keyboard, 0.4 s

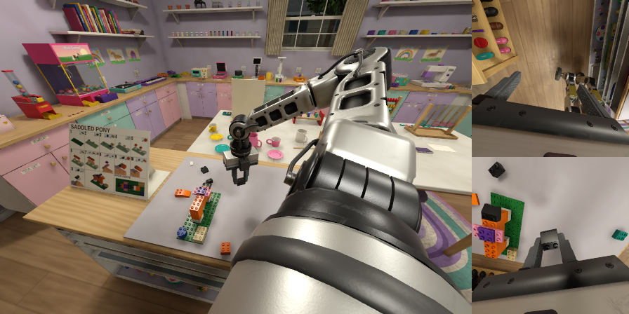R 16 408 423, 1 100 0, 95 -1 30, 30. L -473 184 -258, 0 100 0, 53 0 85, 110. Base. Head -58 36. Camera 561, 0 59 81, 100 0 0

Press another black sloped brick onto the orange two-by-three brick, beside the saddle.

R> a61 s13 e13 x30
